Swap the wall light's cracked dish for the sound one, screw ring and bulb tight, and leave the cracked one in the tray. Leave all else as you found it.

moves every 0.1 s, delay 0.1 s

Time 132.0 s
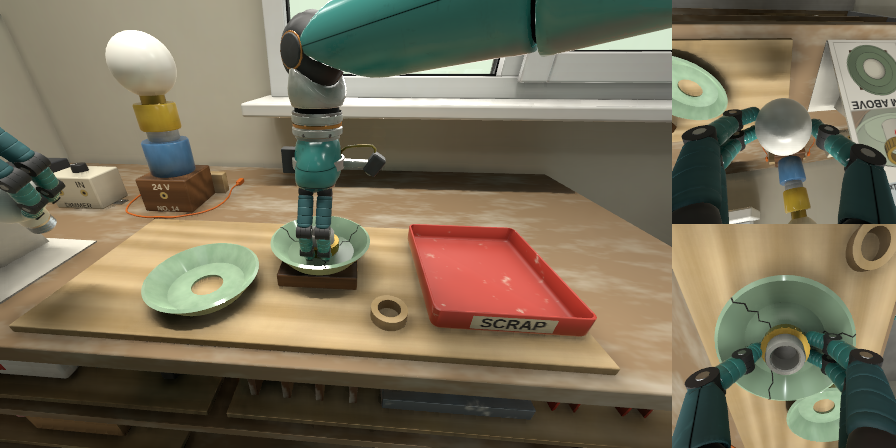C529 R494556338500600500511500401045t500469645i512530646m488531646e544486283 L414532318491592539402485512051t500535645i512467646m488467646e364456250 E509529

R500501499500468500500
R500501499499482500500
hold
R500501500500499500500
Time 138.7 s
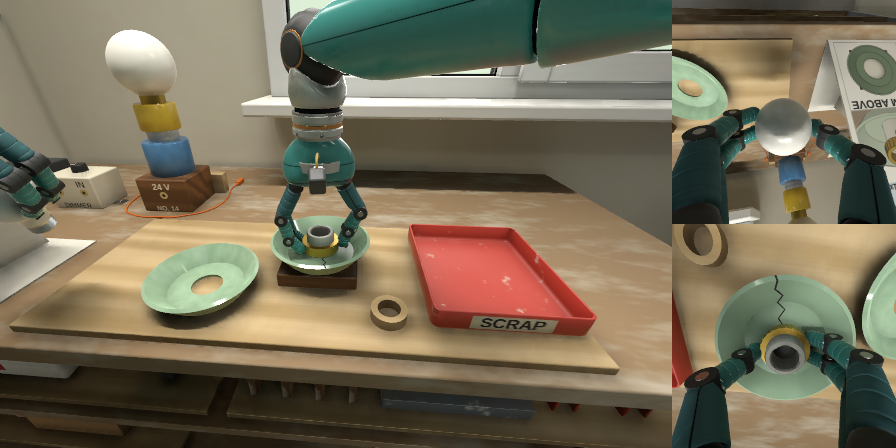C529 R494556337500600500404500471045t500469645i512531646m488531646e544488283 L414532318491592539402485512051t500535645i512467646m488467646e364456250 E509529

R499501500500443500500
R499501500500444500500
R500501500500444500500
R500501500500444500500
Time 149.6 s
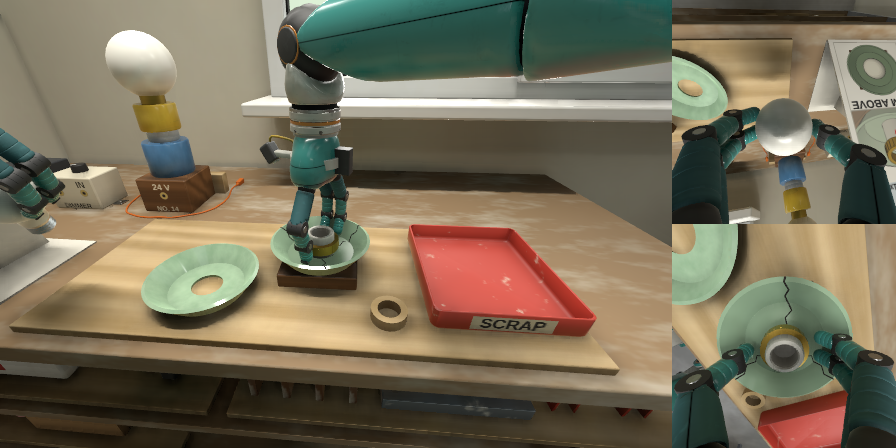C529 R494555337500600500557500582066t500458645i512541646m488541646e543491281 L414532318491592539402485512051t500535645i512467646m488467646e364456250 E509529

R499501500500553500500
R500500501501544499500
R500500500500532499500
R500500500500518500500
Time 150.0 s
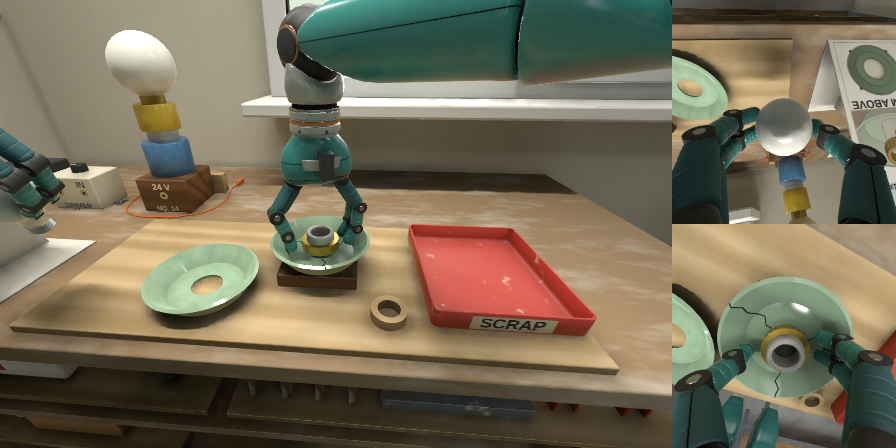C529 R493555337500600500597500525066t500458645i512541646m488541646e542491281 L414532318491592539402485512051t500535645i512467646m488467646e364456250 E509529

hold
R500500500500501500500
hold
Rt500504500i500496500m500496500
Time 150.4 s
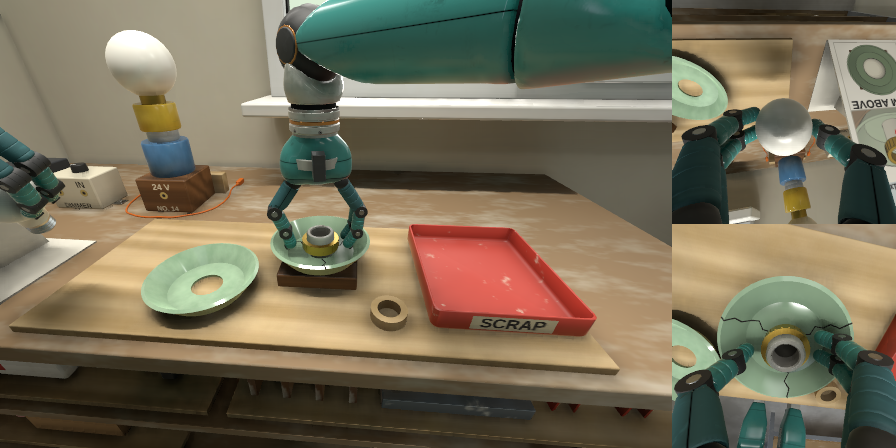C529 R493555337500600500599500514066t500458645i512541646m488541646e542491281 L414532318491592539402485512051t500535645i512467646m488467646e364456250 E509529

Rt500512500i500488500m500488500
Rt500512500i500488500m500488500
Rt500512500i500488500m500488500
Rt500501500i500499500m500499500
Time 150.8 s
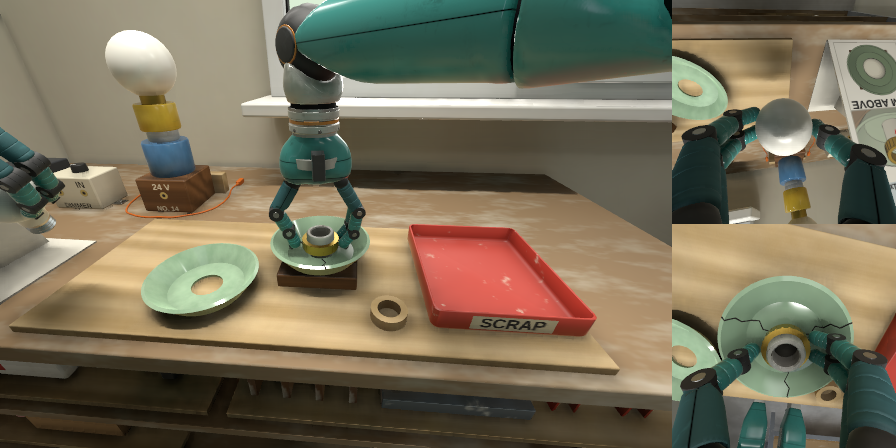C529 R493555337500600500599500515048t500467645i512532647m488533647e542491281 L414532318491592539402485512051t500535645i512467646m488467646e364456250 E509529

Rt500507498i500495499m500494499
Rt500515495i500489497m500489497
Rt500518494i500486496m500485496
R500500500500498500500t500517495
R500500499500490500500t500519495i500484496m500483496
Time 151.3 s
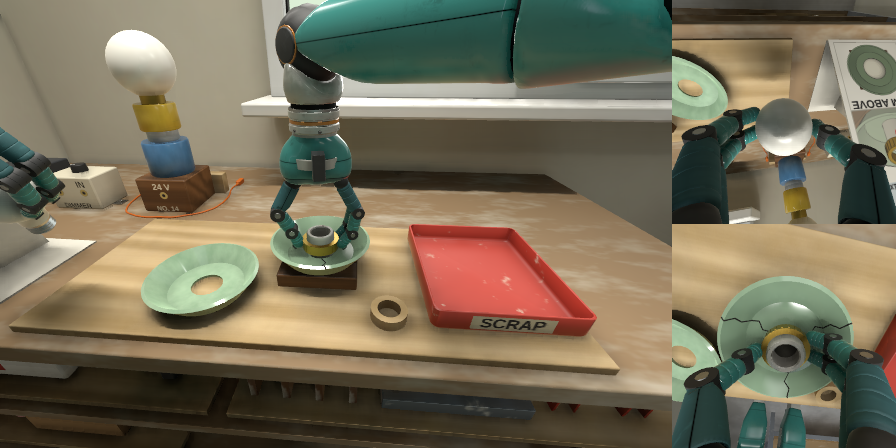C529 R493555337500600500599500516045t500469645i512531646m488532646e542491281 L414532318491592539402485512051t500535645i512467646m488467646e364456250 E509529

R500500499500480500500
R500500499500464501500
R501501499500451501500
R501501499500446500500
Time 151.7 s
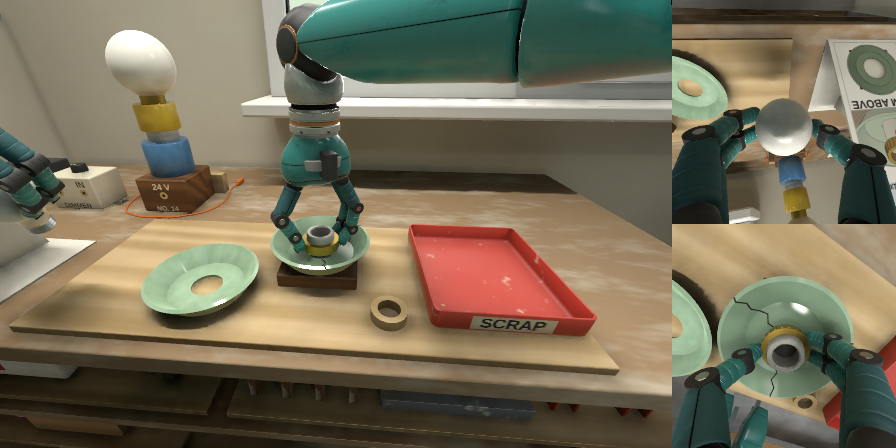C529 R494555337500600500578500562045t500469645i512531646m488531646e544491281 L414532318491592539402485512051t500535645i512467646m488467646e364456250 E509529

R501501499499445499500e500494502
R501501500499445500500
R501501500499444500500
R501501500500445500500
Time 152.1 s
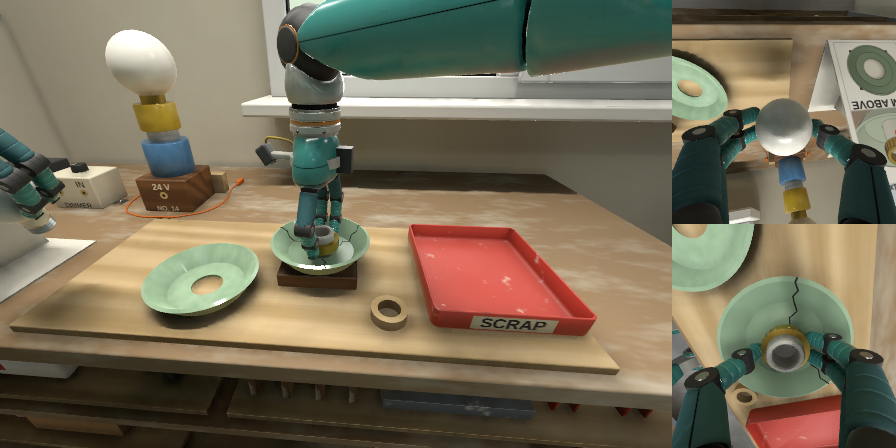C529 R494555337500600500505500600045t500469645i512530646m488531646e544489282 L414532317491592539402485512051t500535645i512467646m488467646e364456250 E509529

R501501500500445500500
R501501500499445500500
R500501501499444500500e499494501
R500501501499445500500
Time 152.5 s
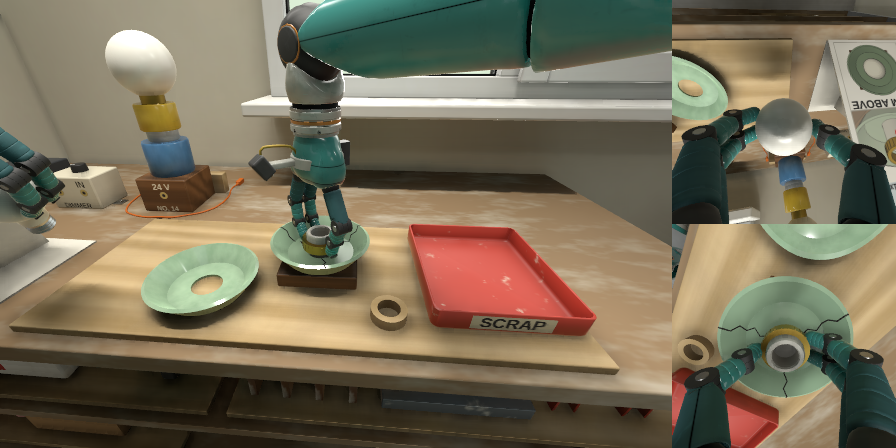C529 R494555337500600500429500570045t500469645i512530646m488531646e544488283 L414532318491592539402485512051t500535645i512467646m488467646e364456250 E509529

R500501501500445500500
R500501501500445500500
R500501501499445500500
R500501501499445500500
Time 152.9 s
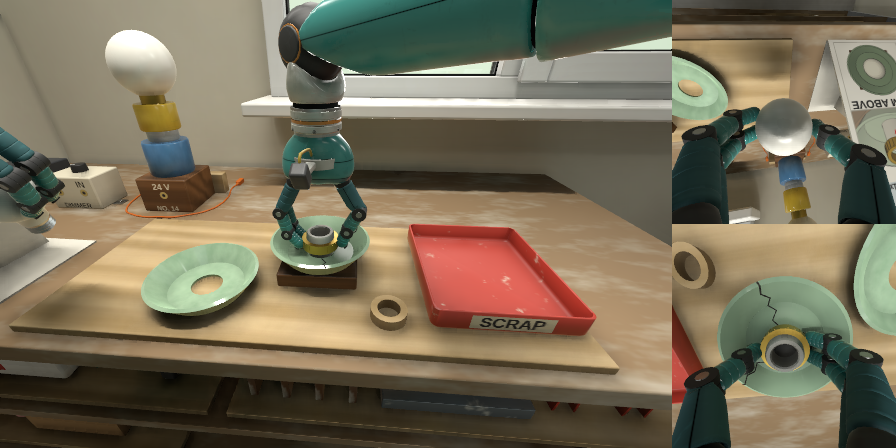C529 R494555337500600500400500494045t500469645i512530646m488531646e544487283 L414532318491592539402485512051t500535645i512467646m488467646e364456250 E509529

R499501500500445500500e500496500
R499501500500444500500
R499501500500444500500
R499500500499444500500
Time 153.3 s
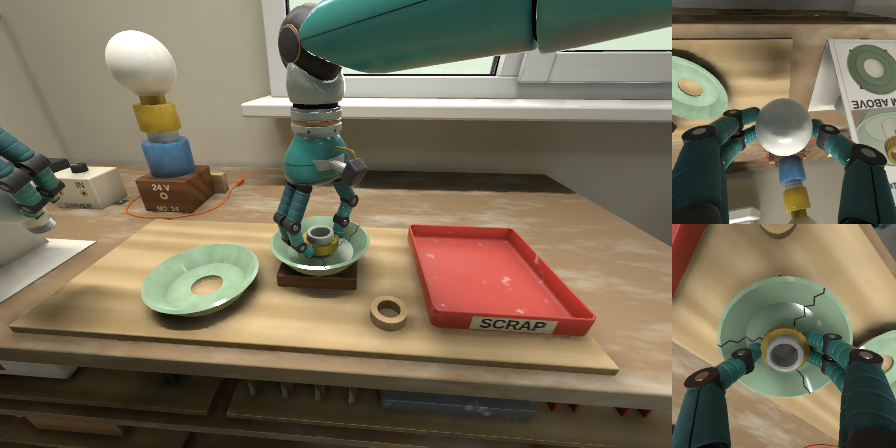C529 R494555337500600500438500421045t500468645i512530646m488531646e544486283 L414532318491592539402485512051t500535645i512467646m488467646e363456250 E509529

R499500500499444500500
R499500500500445500500
R499499500500446501500e501496501
R499497499500453500500
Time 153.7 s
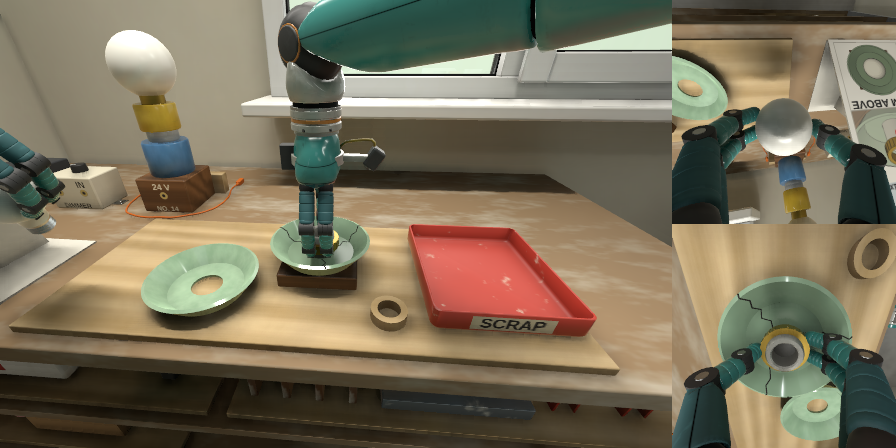C529 R494555337500600500518500402045t500469645i512530646m488531646e544485283 L414532318491592539402485512051t500535645i512467646m488467646e364456250 E509529

R499494500500464500500
R499487500500480500500
R500480500500493500500
R500478500
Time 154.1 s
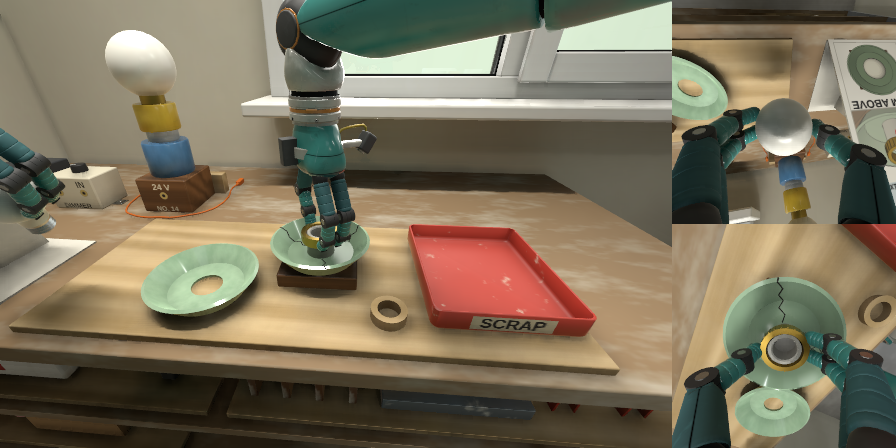C529 R494549337500600500550500413045t500469645i512530646m488531646e545482284 L414532318491592539402485512051t500535645i512467646m488467646e364456250 E509529

R500481500
R500489500
hold
hold
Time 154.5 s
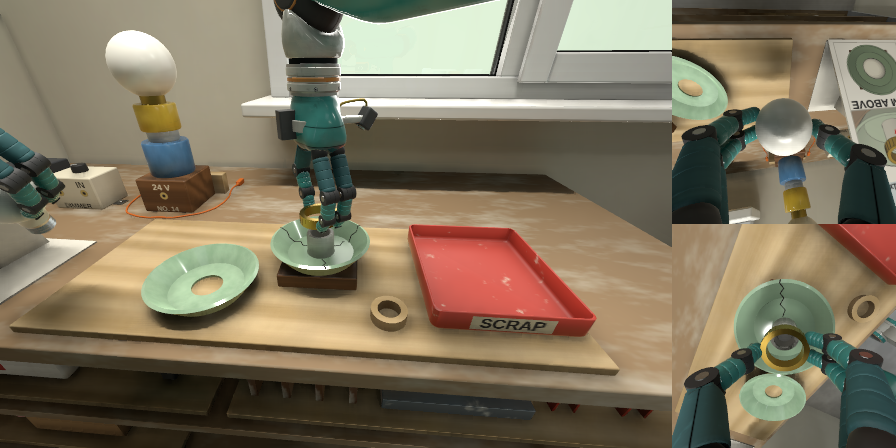C529 R494544338500600500550500413045t500469645i512530646m488531646e546480284 L414532318491592539402485512051t500535645i512467646m488467646e364456250 E509529

hold
R498500494500511500500
R496501487500524500500
R495502482500534500500e512502501
R494503479500541500500e512502501
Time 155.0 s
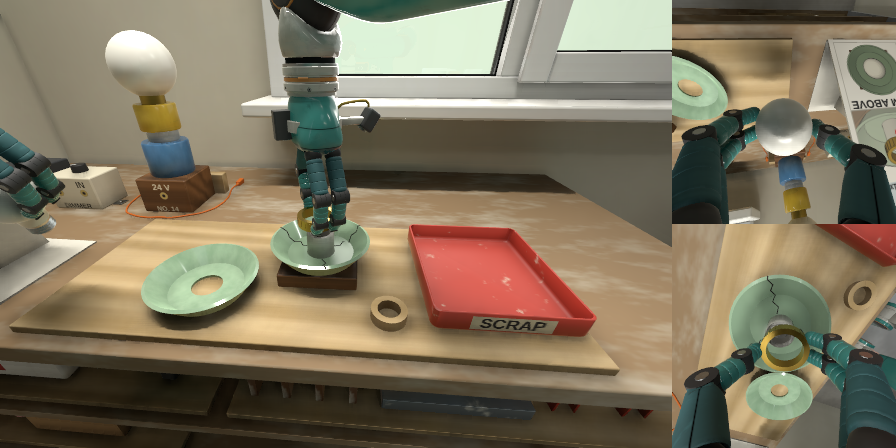C529 R492545334500600500528500404045t500469645i512530646m488531646e549480285 L414532318491592539402485512051t500535645i512467646m488467646e364456250 E509529

R494503477500546500500e511505500
R493503476500547500500e509507499
R493502476500548500500e508507499
R493503475500547500500e506509498
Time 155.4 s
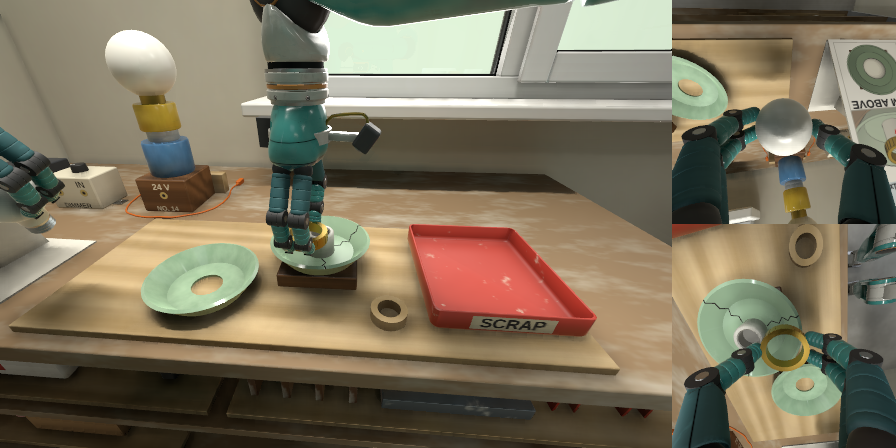C529 R490546324500600501460501408045t500469645i512530646m488531646e554483284 L414532318491592539402485512051t500535645i512467646m488467646e364456250 E509529

R493503476500548500500e505509498
R493505477500547500500
R495517482500536500500
R496528488500524500500
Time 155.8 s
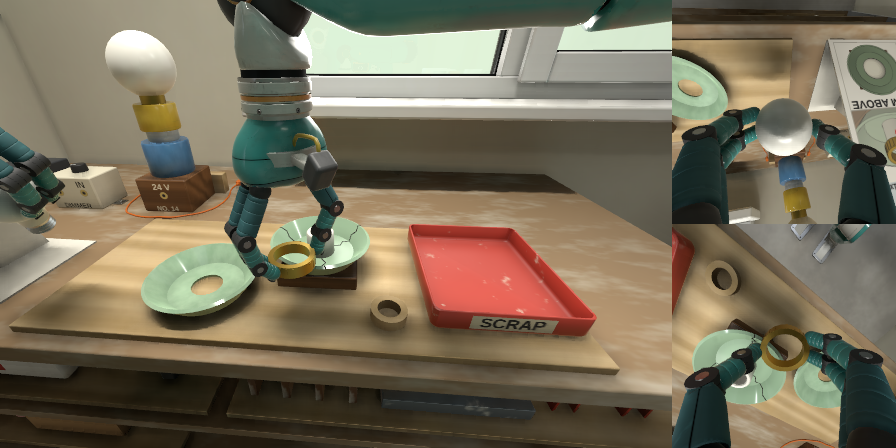C529 R487548314500600501411501455045t500469645i512530646m488531646e555488283 L414532318491592539402485512051t500535645i512467646m488467646e364456250 E509529

R498532494500512500500
R499530498
R500522500
R500515499
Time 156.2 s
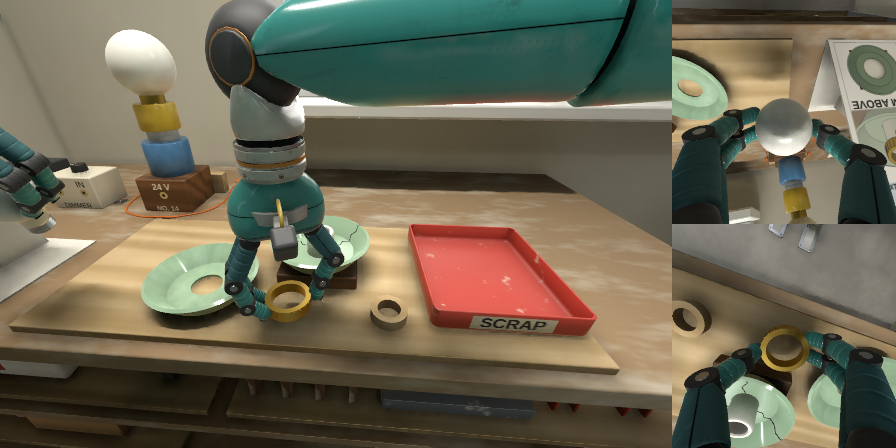C529 R486561311501600501405501470045t500469645i512530646m488531646e554495281 L414532318491592539402485512051t500535645i512467646m488467646e364456250 E509529

R500507499
R500502500
Rt500521494i500486498m500485497
hold
R500502500500500500500t500516496i500490498m500489498
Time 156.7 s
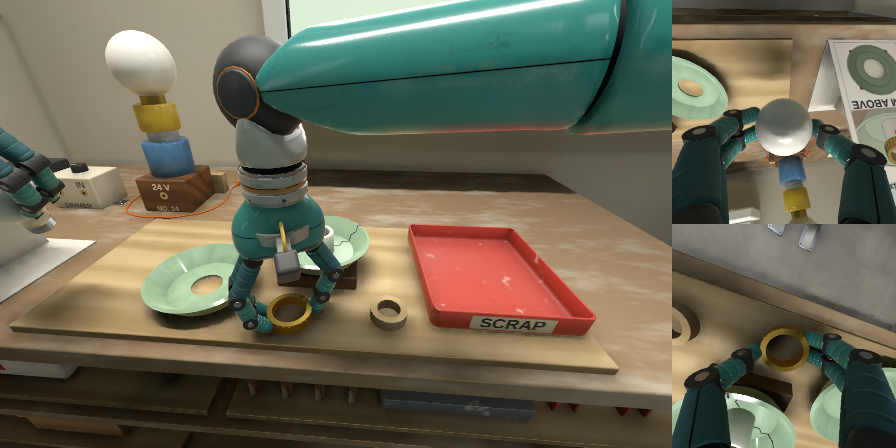C529 R486564311500600501405500469045t500468645i512530646m488531646e554496281 L414532318491592539402485512051t500535645i512467646m488467646e364456250 E509529

Rt500505499i500496499m500496499
R500501500t500499500i500501500m500501500
R500500500t500498500i500502500m500502500
R500498500t500497500i500504500m500504500
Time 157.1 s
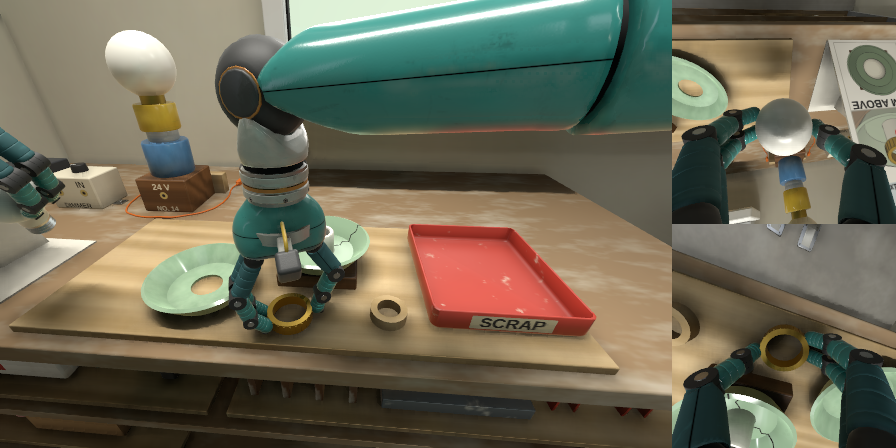C529 R486564311500600501405500470047t500466645i512530646m488531646e554496281 L414532318491592539402485512051t500535645i512467646m488467646e364456250 E509529

R500488500t500497500i500505500m500505500
R500477500t500489500i500512501m500511501
R500470501500502500500t500490500
R501468503500506501500t500493500
